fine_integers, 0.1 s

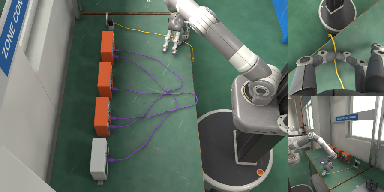R 412 -396 855, -30 31 -90, 61 79 7, 0, tips 0 -12 156, 30 112 168, 0 4 159, -30 124 158. Camera 547 765 2192, 4 -50 -87, -100 -8 1
41173,-39590,85454,-8566,-25909,-2871,0,0,-1225,15564,3034,11184,16755,0,439,15872,-3034,12399,15769

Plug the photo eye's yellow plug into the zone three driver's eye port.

41082,-39565,85208,-8580,-25790,-2679,0,0,600,14389,3034,10547,17123,0,-2494,13443,-3034,11612,16405
